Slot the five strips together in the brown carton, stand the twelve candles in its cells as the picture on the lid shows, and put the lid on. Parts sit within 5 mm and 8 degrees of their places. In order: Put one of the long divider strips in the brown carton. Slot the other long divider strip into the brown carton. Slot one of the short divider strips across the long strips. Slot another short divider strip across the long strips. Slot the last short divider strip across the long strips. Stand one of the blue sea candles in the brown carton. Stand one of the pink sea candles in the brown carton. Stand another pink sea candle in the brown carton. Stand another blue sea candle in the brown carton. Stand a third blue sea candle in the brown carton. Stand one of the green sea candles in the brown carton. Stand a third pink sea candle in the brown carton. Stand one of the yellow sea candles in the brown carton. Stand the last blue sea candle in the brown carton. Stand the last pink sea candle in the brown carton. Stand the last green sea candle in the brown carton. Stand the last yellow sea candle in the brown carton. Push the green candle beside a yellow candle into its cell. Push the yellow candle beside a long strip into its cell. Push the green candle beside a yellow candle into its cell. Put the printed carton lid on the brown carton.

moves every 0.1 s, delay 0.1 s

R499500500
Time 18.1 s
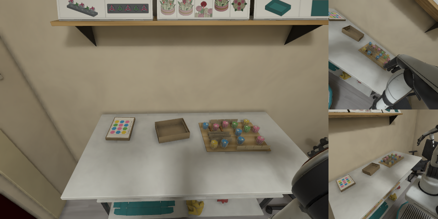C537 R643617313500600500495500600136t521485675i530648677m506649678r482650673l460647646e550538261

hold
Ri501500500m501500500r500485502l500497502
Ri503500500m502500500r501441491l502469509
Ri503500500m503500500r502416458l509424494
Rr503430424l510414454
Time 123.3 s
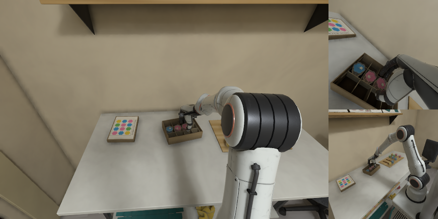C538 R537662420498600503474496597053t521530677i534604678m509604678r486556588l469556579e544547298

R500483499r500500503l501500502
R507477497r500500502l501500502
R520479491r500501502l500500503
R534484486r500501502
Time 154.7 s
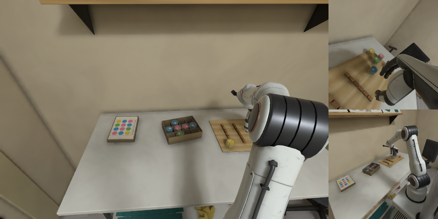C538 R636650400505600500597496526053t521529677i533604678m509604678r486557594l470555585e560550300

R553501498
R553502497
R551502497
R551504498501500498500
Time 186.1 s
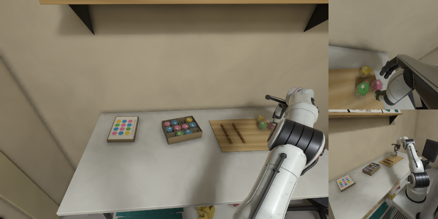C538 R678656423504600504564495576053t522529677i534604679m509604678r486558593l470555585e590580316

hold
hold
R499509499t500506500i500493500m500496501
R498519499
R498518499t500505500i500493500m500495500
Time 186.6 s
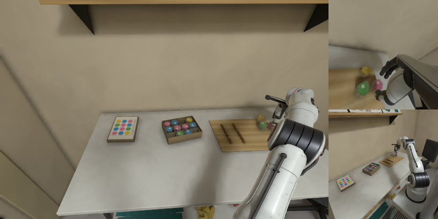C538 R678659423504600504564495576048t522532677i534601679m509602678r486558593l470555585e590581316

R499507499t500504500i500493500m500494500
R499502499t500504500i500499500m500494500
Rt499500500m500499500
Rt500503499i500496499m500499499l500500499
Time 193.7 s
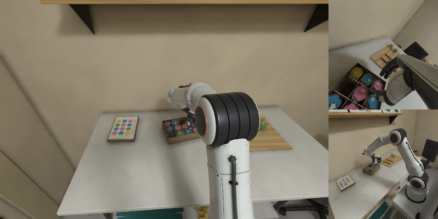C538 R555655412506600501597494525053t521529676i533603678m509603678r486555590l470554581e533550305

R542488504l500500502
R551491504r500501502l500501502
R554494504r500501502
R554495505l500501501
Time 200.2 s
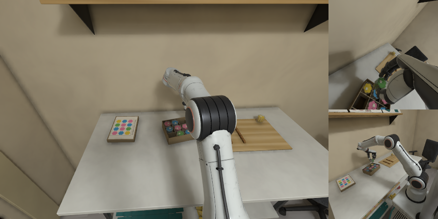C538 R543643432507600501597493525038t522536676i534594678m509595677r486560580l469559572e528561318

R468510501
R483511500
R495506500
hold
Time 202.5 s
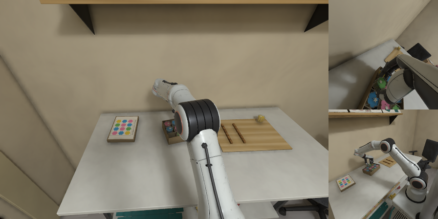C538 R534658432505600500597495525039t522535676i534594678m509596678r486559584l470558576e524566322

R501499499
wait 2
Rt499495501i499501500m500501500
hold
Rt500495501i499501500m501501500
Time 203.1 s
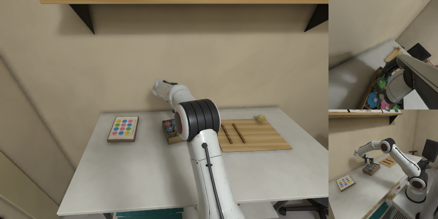C538 R534658432505600500597495525041t521533677i533595678m509596678r486559584l470558576e524566322

Rt500496500i500501500m500501500
Rt499497500i499501500m499502500
Rt499497500i499501500
Rt499496500i499502500
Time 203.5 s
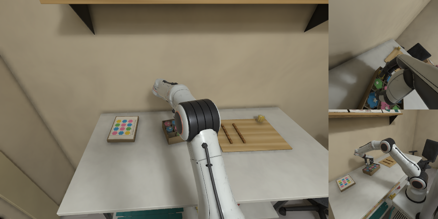C538 R534658432505600500597495525048t521528677i532596678m508598678r486559584l470558576e524566322

Rm499501500
Rt499497500i499502500m499501500
Ri499502500m499501500
Rt500498500i499502500m499501500
Rt500497500i499502500m499501500
R501498499t501507500i503498500m502497500r500498510l500498508
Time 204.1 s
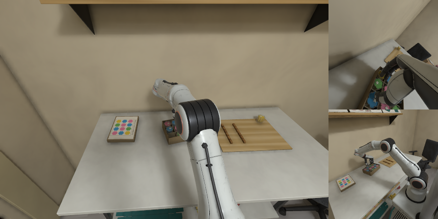C538 R534658432505600500597495525055t520524677i531599678m507600678r486559584l470558576e524566322

R501489499t501514500i503492500m502491500
R501479499t501516500i503489500m502488500
R500471499t501514499i501488500m501487499
R500470499t500513500i500495500m500494500
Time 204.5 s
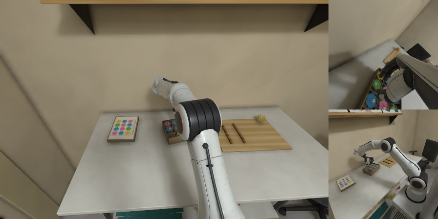C538 R534652432505600500597495525031t521537677i534591678m509590678r486557594l469556584e524565320

R500480499t500510500i500495500m500496500
R501493499t500501500i499498500m500499500r500500499
Rt500502498i499495499m500496499r500500496l501500497
Rt500502500i500499500m500499500r500500499l501500500
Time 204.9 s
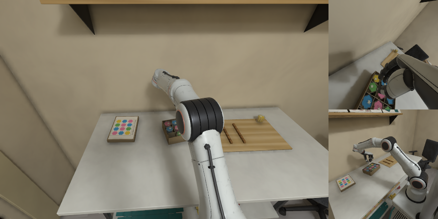C538 R534646432505600500597495525016t521547677i533585678m509584678r486557594l469556584e524564320

Rt500506499i500499499m500498499r500500499l501500499
Rr500501497l500500498
Rt500500501i500500501m500501500r500500502l500500501 B499496500
Rt500501500i500500501m500500501r500500501l500500501 B496486500
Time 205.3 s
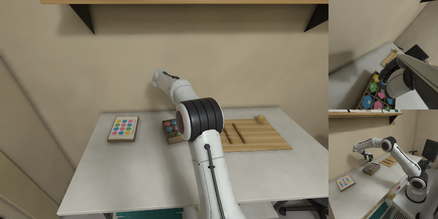C538 R534646432505600500597495525009t521552676i533583677m509582677r486557590l470556582e525564320

Rt500502499i500499500m500499500r500500499l500500499 B492472500
Rt500499500i501500500m500501501r500500501l500500501 B488460500
Ri500501500m500501500 B485451500
B484447500
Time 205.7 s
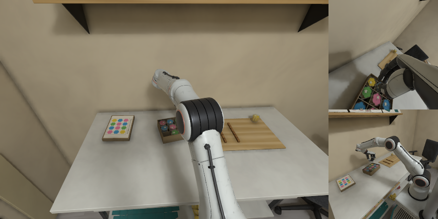C538 R535646432506600500597495525008t522552676i534582678m509582677r486557591l469556582e525564319

B484446500
B485451500
B488460500
B492473500
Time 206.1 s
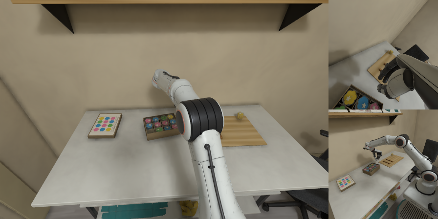C538 R534646432505600500597495525012t521550677i533584678m509583678r486557594l469556584e525564319

B496486500
hold
hold
hold
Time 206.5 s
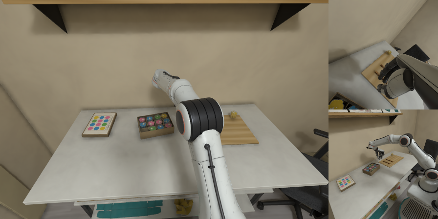C538 R534646432505600500597495525012t521550677i533584678m509583678r486557594l469556584e524564320

hold
hold
hold
R513498501500499500500t500496500i500504500m500504500
R526497504500497500500t500490500i500509500m500510500
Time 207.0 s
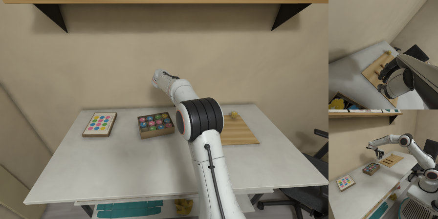C538 R534646432505600500597495525012t521550677i533584678m509583678r486557594l469556584e524564320

R541497507500495500500t500486500i500514500m500515500
R549498509501494500500t500483500i500516500m500517500
R556499509501493500500
R556499509501493500500
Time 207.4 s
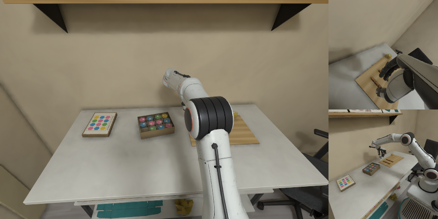C538 R553645436505600500594495533046t521533677i533600678m509601678r486557594l469556584e534561319

R554499510501493500500m500501500
R555500510501492500500
R556501509501492500500
R555502509501492499500
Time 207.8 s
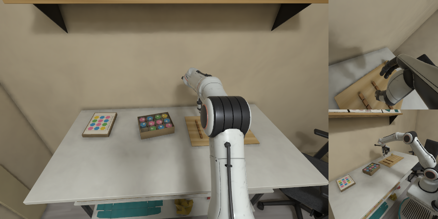C538 R577646440504600500590496544053t521529677i533603678m509604678r486557594l469556584e543562320

R555502510502492499500
R555502510502493500500
R555503509502493500500
R554505509502493499500
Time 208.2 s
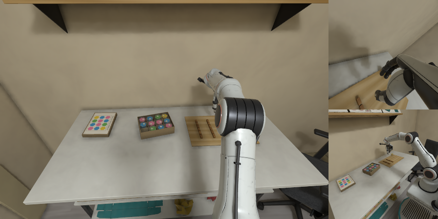C538 R601648445504600501584496554053t521529677i533603678m509604678r486557594l469556584e554566323

R553508510502493499500
R550511509501494499500
R536514506501496499500
R519515503502498499500
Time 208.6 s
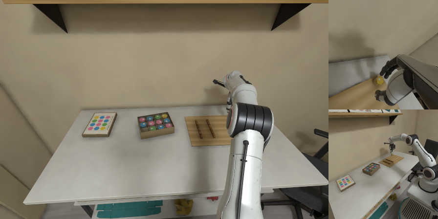C538 R623652449504600501578496563053t521529677i533604678m509604678r486557594l469556584e564575327

R506508501502499499500
R501501500
hold
hold
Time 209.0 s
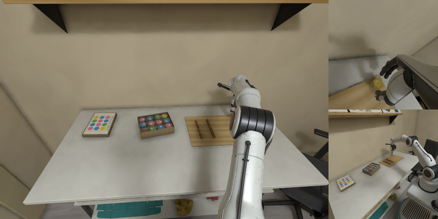C538 R626655450505600502577495564053t521529677i533604678m509604678r486557594l469556584e565576327

hold
hold
R499499499
hold
R499499499
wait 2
R498501501
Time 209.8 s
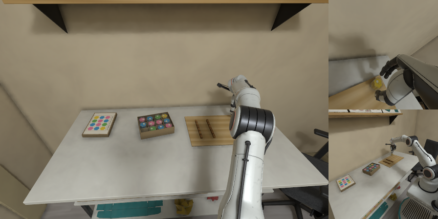C538 R626656450505600503577495564053t521529677i533604678m509604678r486557594l469556584e565575327

R498503504
hold
hold
hold
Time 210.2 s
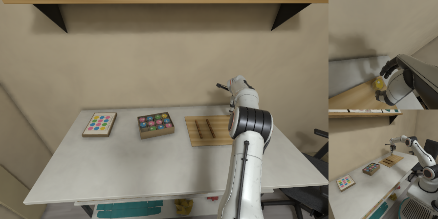C538 R625657451505600502577495564053t521529677i533604678m509604678r486557594l469556584e565577328

hold
R499506499t500503500i500498500m500498500
R499513499t500506500i500496500m500496500
R500512499i500496500m500496500
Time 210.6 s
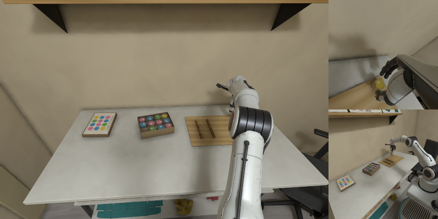C538 R625658451505600503577495564053t521529677i533603678m509603678r486557594l469556584e565577328

R500505499t500505500i500496500m500500501
R499502499t500504500i500496500m500501500
R499501499t500504500i500496500
Rt500504500i500501500m500501500
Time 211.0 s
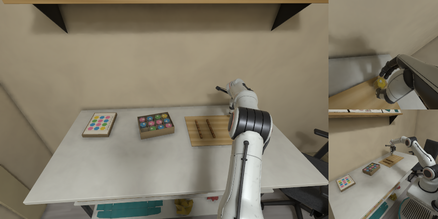C538 R625662451505600503577495564042t521536677i533598678m509601678r486557594l469556584e565578329

Rt500500499i500499500m500499500
Rt500503499i500497499m500497499r500500499l501500499
R500497499t501506499i500494499m500496499r500500496l501501496
R500488499t501509499m500496499
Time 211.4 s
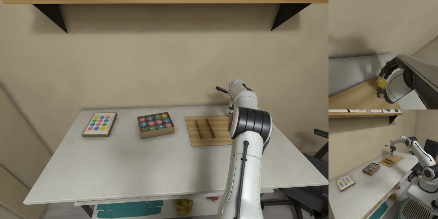C538 R625662451505600502577495564039t521538676i534597678m509600677r486557592l470556583e565578329

R499477499r500500496l501501496
R497468498t501509498i499495499m500496499r500500496l501501497
R492467497500501500500i499494499r500500496l501501497
R477473494500502500500r500501496l500501497
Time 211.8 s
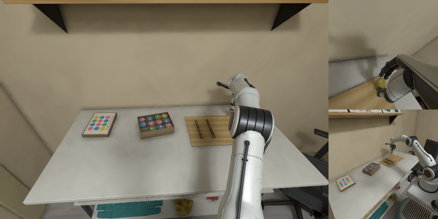C538 R624650451505600503577495563038t521539676i534597678m509599677r486557587l470557578e564575327

R461481490500503500500r499501496l500500497
R451487487499503500500r499501496l500500497
R448490485499504500500t501509498r499501496l500501497
R446493485499504500500
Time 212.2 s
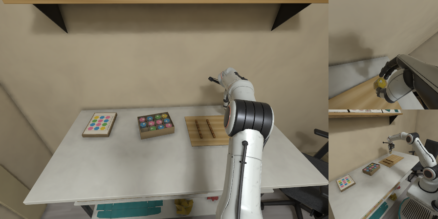C538 R605644446505600503581494559038t521539676i534596678m509599677r486558582l469558574e554564320

R446494485499504500500
R446496485499504501500r500502498l500501499
R446496485499504501500
R447497485498504501500
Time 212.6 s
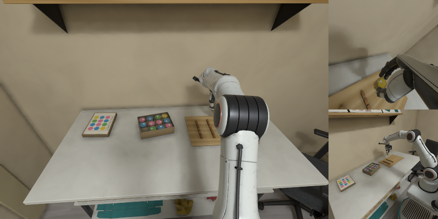C538 R582642440505600504584494554038t521539676i534596678m509599677r486560580l469560573e544557315

R447497485498504501500
R448498486499505500500
R447498486499505500500
R446499485499504501500
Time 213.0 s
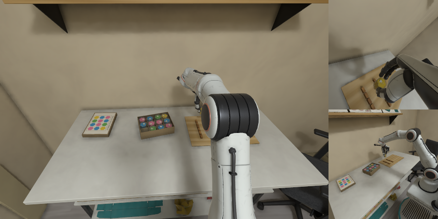C538 R559641434506600503588493547038t521539676i534596678m509599677r486560579l469560572e536555311

R447499485499504501500
R448500485498504501500
R448500486498504501500
R448500486499504501500
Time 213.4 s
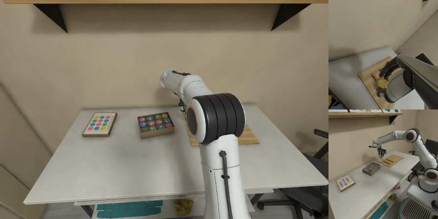C538 R536641428506600502591494542038t521539676i534596678m509599677r486560579l469560572e528555310

R446501485499505501500
R447501485499505501500
R447502486499504501500
R448502485499504500500
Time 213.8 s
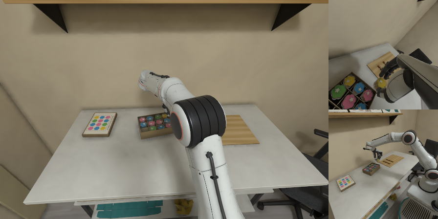C538 R512641422505600502594494535038t521539676i534596678m509599677r486560579l469560572e518558310

R448502485499504500500
R447503485499503501500
R448505486499503501500
R450506486499504501500
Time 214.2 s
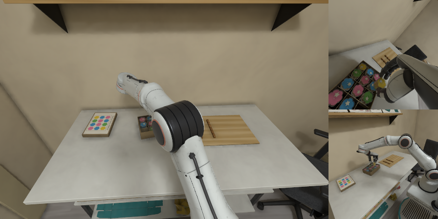C538 R489643416506600501595494529038t521539676i534596678m509599677r486560579l469560572e508564312

R453508487499503501500
R466510490499502501500
R482511494
R494507498500500501500
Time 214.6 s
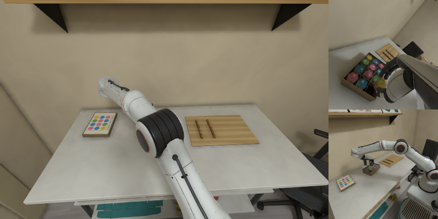C538 R474647412506600500596494526038t521539676i534596678m509599677r486560579l469560572e499571314

R499502499
hold
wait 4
R502499499
hold
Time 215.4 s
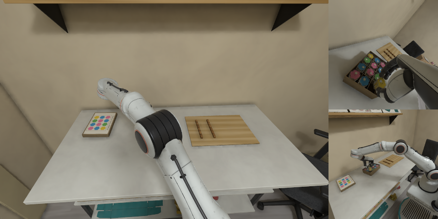C538 R473648412505600500596495526038t521539676i534596678m509599677r486560579l469560572e499571314

R502498499
hold
hold
R502502497t501507499i499495499r500501500
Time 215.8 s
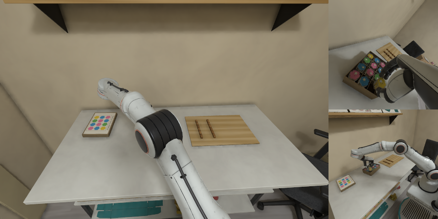C538 R474648412505600500596495526038t521539676i534596678m509599677r486560579l469560572e499571314

R503507495501499501500t501506499i499496499m500497500
R502513495m500498500
R501517497t501505499r499500501l501499501
R500518499i500497499
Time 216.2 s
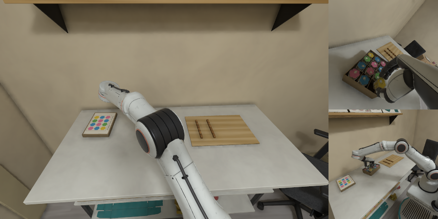C538 R474652411504600501596495527038t522538677i533596678m509599678r486561580l469560572e500569314

R501514499r500499502l501499502
R502507498t500505499l501499502
Rt499504499m500499500r500500502
Rt498504499
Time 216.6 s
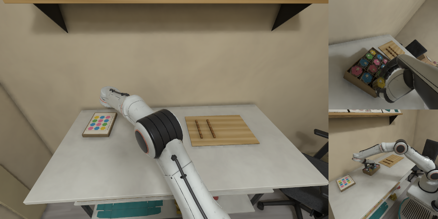C538 R474657411505600501596495527038t523538677i534596678m509599678r486560582l469558575e500570314

Rr500500501l501499501
Rt498495500i500501500m500501500
Ri499501500r500500501
R501499498t499495501
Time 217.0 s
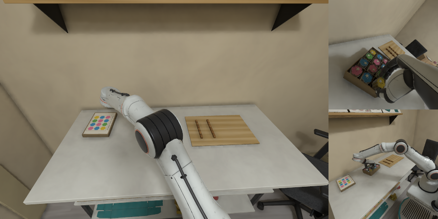C538 R474658411504600501596495527042t522535677i534597678m509599678r486559583l470557576e500570314

Rt499495501i499501500m500501500
Rt499496500i499502500m499502500
hold
Rt499498499i499503500
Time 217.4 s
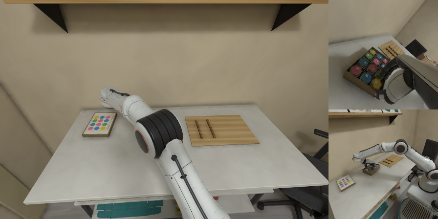C538 R474658410504600501596495527049t521530677i533599678m509601678r486559584l470557576e499570314

R501499499t499497499i499503500m499501499
Rt499498500m499501500
Rt499499500i499503500m499502500
Ri499503500m499502500
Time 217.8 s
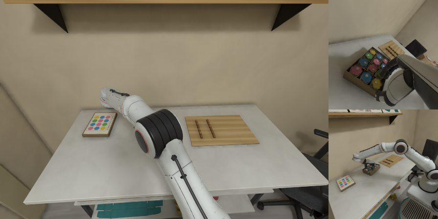C538 R474658410505600501596495527054t520527677i531602678m508603678r486559584l470557576e499570314

Ri499503501m499502500
Ri499503500m499502500
R501497499i499503500m499502500
R501489500500498499500m499502500
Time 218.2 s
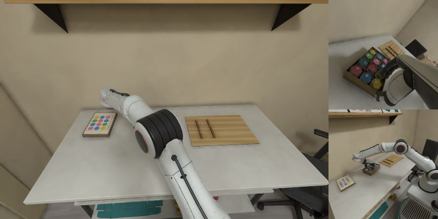C538 R474657410505600501596495527058t519527677i530606678m506605678r486559584l470557576e500570314

R502480503501496498500m500502500
R504479512502491496500m500502500
R507483522502487494500m500502500
R510491528503486494500m500502500
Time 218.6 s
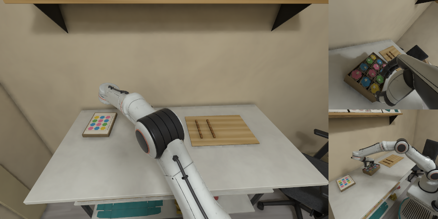C538 R476649416510599504592489539059t519527677i530607678m506608678r486559584l470557576e500569314

R511497529504486494500
R508504522504489496500
R505508513503493497500
R503506506502496499500
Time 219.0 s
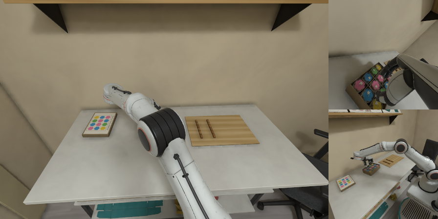C538 R479651427516598509583481553060t519527677i530607678m506609678r486560584l470557576e501570315

hold
hold
hold
Ri500501500
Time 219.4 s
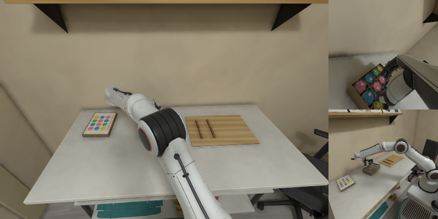C538 R480651427516598511582481554060t519527677i530607678m506609678r486560584l470557576e501570315

Rt522508501i501516500m500507502r500499501
Rt559538490i503545495m500529504r500494521l501498506
Rt574567468i506578474m500563497r496521570l499502540
Rt552588445i506570467m500583478r490593582l486545570
Rt502587436i505544469m500567472r490642536l473608545
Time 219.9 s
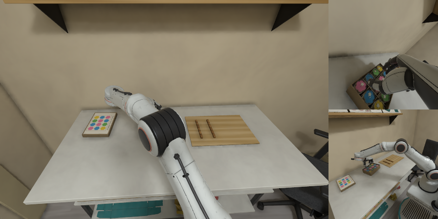C538 R480651427516598511582481553068t591576658i534672664m506658680r485561636l470553602e501570315

Rt483555458i503520482r493624481l475607507
Rt483523483i501506494m501515487r499548478l484564479
Rt493503501i501496505m501496502r500508493l498517487
Rt494490514i503484514m500430527r502462523l500496503
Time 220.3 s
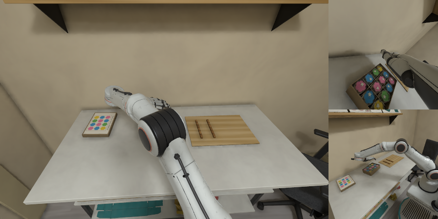C538 R480651427516598511582481554040t584645606i538701641m506711652r475697647l443666629e501570315

Rt485479522i503470524m501362498r507390512l510440521
Rt473472522i502466523m501365439r510362456l522392491
Rt470476516i501473516m501423418r508402419l523401446
R501499499r503469428l523453435
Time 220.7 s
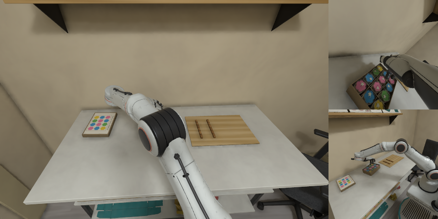C538 R480651427515598510582481553000t561621631i541667667m507561627r484562635l451573636e501570315

Rt492495501i500493503l508494463
Rt498498499m500501491l499501486
R501501499r500501497
R502514500t500498500r500501498l500501497
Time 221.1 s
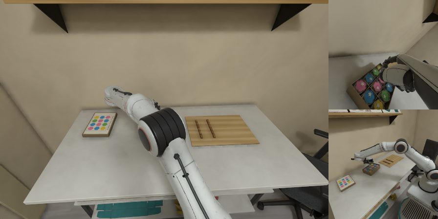C538 R480651427516598511582481554000t547612634i541656672m508556594r486553585l469553580e501570315

R503528501l501500498
R502532501
R501527500
R501518499
